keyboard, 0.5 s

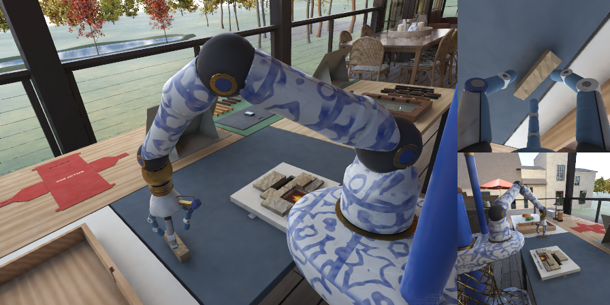R -208 544 587, 1 100 -1, -74 1 -67, 65, tips 0 -40 146, 35 20 147, -35 20 146. Base. Camera 600, -4 46 89, 100 10 0

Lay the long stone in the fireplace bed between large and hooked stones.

> a4 f5 s3 e6 x1 middle 1 -1 0
